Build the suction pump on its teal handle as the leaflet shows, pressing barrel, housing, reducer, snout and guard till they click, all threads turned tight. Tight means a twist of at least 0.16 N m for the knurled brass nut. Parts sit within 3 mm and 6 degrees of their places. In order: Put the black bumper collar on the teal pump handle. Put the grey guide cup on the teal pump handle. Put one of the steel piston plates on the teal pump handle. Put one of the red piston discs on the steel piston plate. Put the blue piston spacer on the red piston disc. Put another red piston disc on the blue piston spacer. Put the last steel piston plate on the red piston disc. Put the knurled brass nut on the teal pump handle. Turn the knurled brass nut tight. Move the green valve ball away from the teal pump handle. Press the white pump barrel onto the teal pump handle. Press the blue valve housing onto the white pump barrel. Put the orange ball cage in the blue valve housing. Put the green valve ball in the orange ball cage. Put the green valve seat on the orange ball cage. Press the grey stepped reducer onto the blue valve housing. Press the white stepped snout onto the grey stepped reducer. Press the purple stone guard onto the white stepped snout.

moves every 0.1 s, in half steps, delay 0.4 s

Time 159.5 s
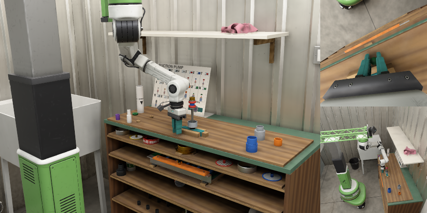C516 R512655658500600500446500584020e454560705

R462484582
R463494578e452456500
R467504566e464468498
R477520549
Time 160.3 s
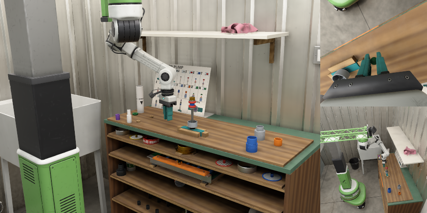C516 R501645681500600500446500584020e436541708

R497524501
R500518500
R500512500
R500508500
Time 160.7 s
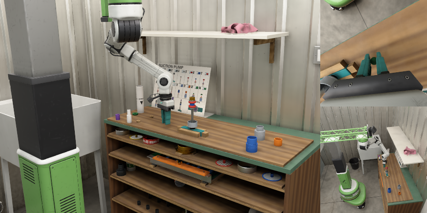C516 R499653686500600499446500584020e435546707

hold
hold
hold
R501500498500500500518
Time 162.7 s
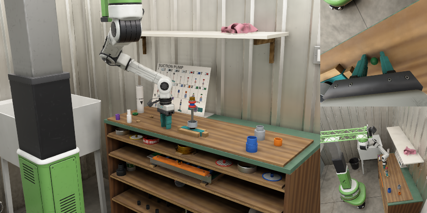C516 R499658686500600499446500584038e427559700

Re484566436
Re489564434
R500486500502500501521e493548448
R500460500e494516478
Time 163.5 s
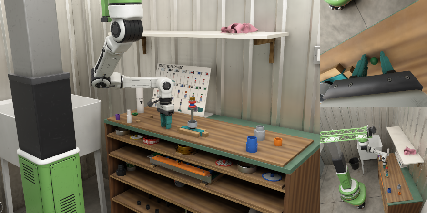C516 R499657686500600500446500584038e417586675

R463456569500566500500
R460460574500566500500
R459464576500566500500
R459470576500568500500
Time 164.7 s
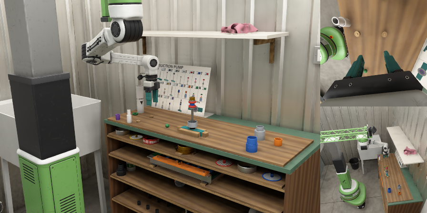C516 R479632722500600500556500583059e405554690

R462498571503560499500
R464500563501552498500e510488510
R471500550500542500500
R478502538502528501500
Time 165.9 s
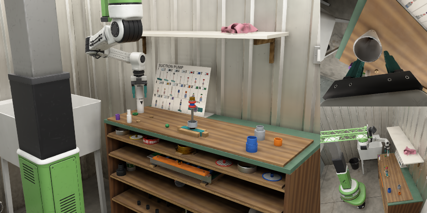C516 R461631755500600500600500504059e410547695

R499504522
R500506537
R498506545
R499506543
R498506536
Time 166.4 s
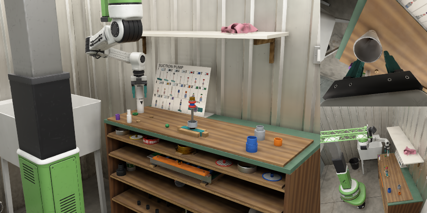C516 R461631756500600500600500504059e410547696

R500504521
R501500507
hold
hold
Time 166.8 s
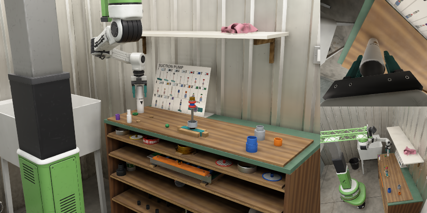C516 R460633764500600500600500504059e417549699

hold
R500498500500500500460
R500498500500500500460
R500500500500500500460
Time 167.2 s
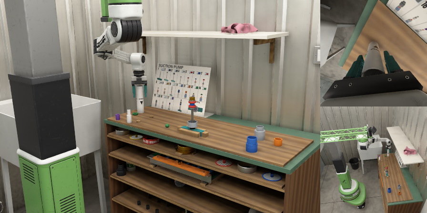C516 R460633767500600500600500504059e419549700

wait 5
R500498500500500500460
R500498500500500500460
R500498500500500500490
R500498500500500500490
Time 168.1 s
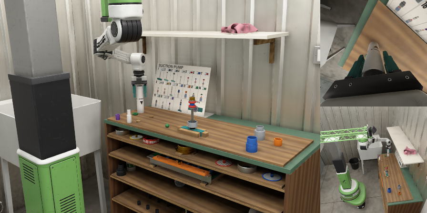C516 R460633767500600500600500504049e419549700

R500486496500500500490
R502462492
R509444475500498500500e469464494
R521442447500496500500e457460487
R529446420500494500500e453464482
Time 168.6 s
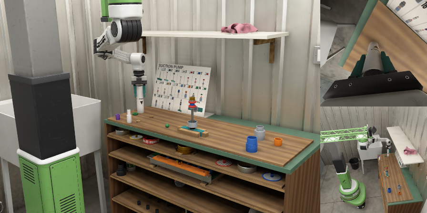C516 R460633767500600500600500504042e419549700

R534448407e453468478
R537448402498494499500e459470479
R537448402497494501500e465478480
R536448401497494501500e471500479
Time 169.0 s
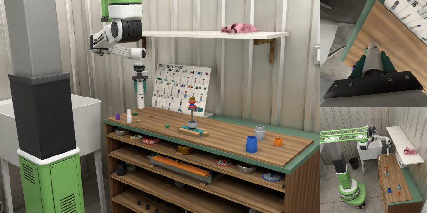C516 R463624762500600501600500506042e413543699

R537448402498494499500
R542448402498494499500
R544446403497494501500
R547448405497494501500e509498508
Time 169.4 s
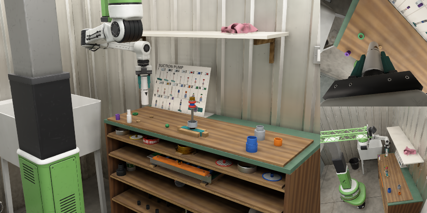C516 R470613742500600501600500510042e405537694

R551446407500494500500e518506513
R556446410500494500500e529508521
R560446415498494499500e543508529
R564448416498494499500e560508536
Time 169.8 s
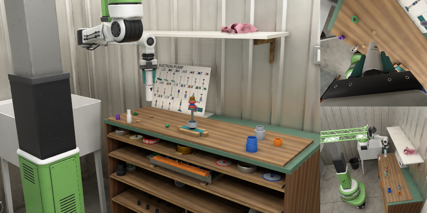C516 R478602722500600500599500514042e401536692

R567448418500494500500e574494544
R571448423499494502500e590494549
R574448427497494501500e602492547
R575448428498494499500e610498542
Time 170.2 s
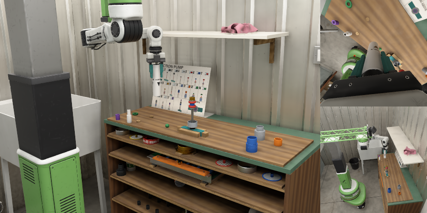C516 R489591703500600501598500518042e407537696

R575448428500496500500e622494537
R575448428500496500500e631492528
R575450430500494500500e625476523
R570454434498494499500
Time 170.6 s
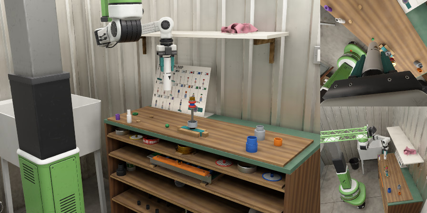C516 R504580687500600500597500523042e425536705

R563462442498496499500e598460505
R552482453500496500500e573452500
R536510465e544454500
R524528479500498500500e523476499
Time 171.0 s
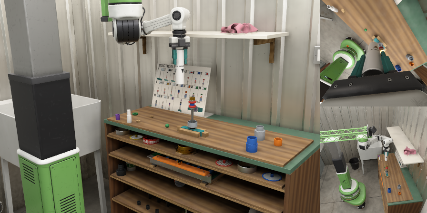C516 R519570672500600500596500526042e451533712

R509536492e507502499
R504528498
R498514499
hold
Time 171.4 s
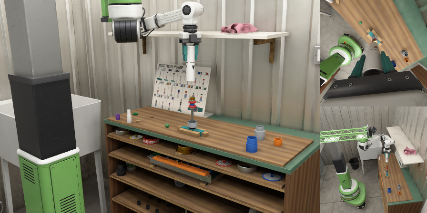C516 R530566662499600500596501529042e468524712

hold
R500498500
R500502500
R500518500
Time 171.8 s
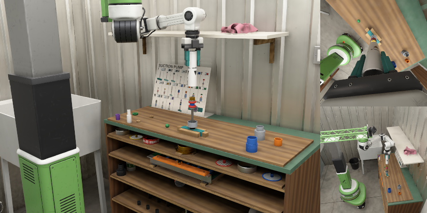C516 R532572661499600500596501530042e469525712

R500536500
R500550500
R499554502
R500548500
R500540500
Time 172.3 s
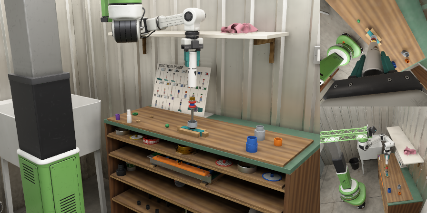C516 R532573661499600500596501530042e468526712

R500536500
R500536500e497516498
R500534500e493514501
R500534500e494518499
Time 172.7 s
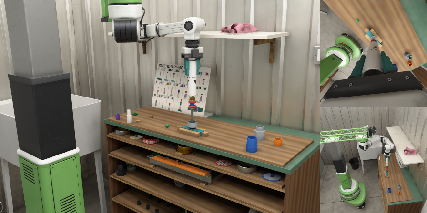C516 R532584661499600500596501530042e467533712

R500546500e495526497
R500558500e493534496
R498570499e492540493
R500574500501500498500e491540492
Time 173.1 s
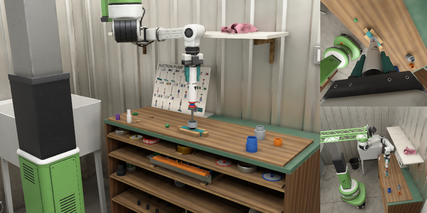C516 R532592661499600500596501529042e467537711

R500572500e493538492
R500564500e493534492
R498548499
R498536499
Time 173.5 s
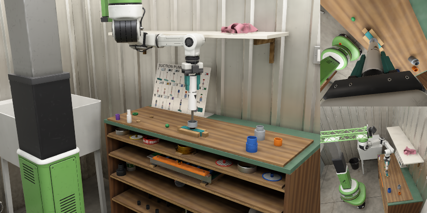C516 R532603661499600500596501530042e466543710

R500532500
R500530500
R500528500
R500524500
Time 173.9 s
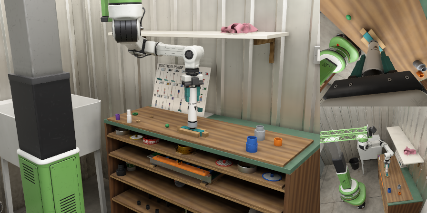C516 R532617661500600500596500530042e464551708

R500524500
R500520500
hold
R502518501
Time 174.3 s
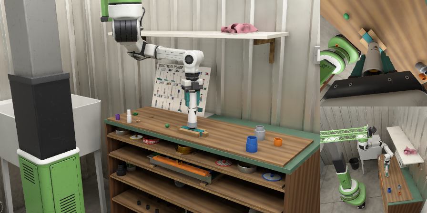C516 R532622661500600500596500530042e464553708

R502512501
R500502500
R500492500
R500484500
R500482500
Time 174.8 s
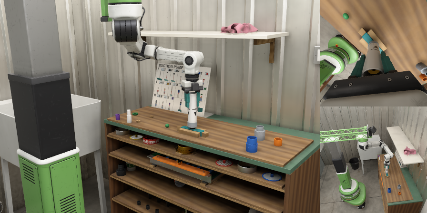C516 R532623661500600500596500529042e464554707

hold
hold
hold
R500508500
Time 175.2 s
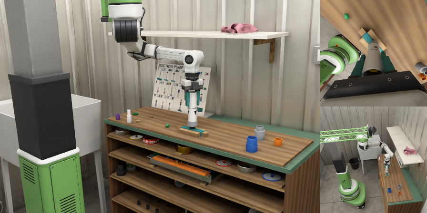C516 R532621661500600500596500530042e464553708

R500516500
R500514500
hold
hold
hold
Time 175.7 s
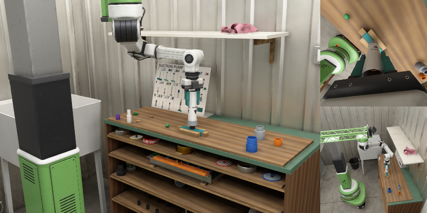C516 R532621661500600500596500530042e464553708

hold
R500502500500500500524
hold
hold
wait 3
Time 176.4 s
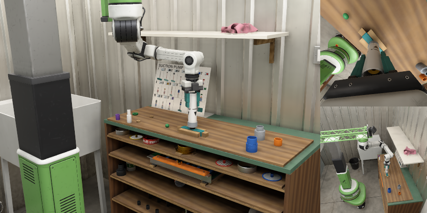C516 R532623661500600500596500530042e464554707

hold
hold
hold
hold
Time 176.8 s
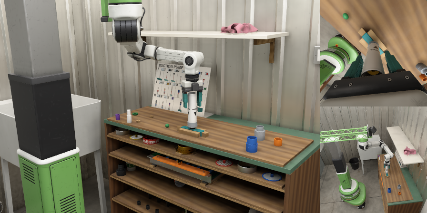C516 R532623661500600500596500530066e464554707

R500470500
R500438500
R500418500e508452514
R501414498
R504426493500496500500
R510444487500492500500
R525472473500488500500
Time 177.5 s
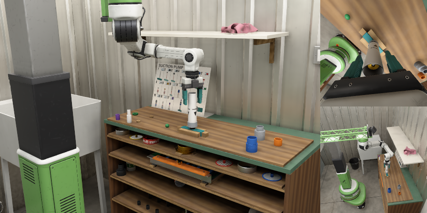C516 R532617661500600500596500530066e464551708

R541494456499486502500
R557512440500482500500
R566522429500478500500e602522470
R570530422500474500500
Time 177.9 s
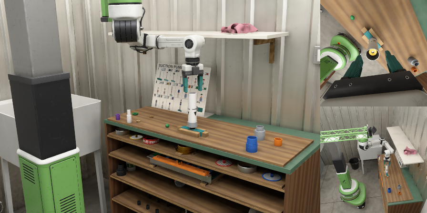C516 R533602660500600500595500532066e467543710

R571536423500474500500
R571540423500474500500
R570544425500474500500
R570546425501474498500e579532437
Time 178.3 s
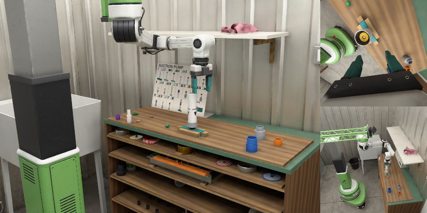C516 R543603649500600500590500544066e484546706

R570548425499472497500e574528434
R570548425499472497500
R569550427499474497500
R568550428501474498500
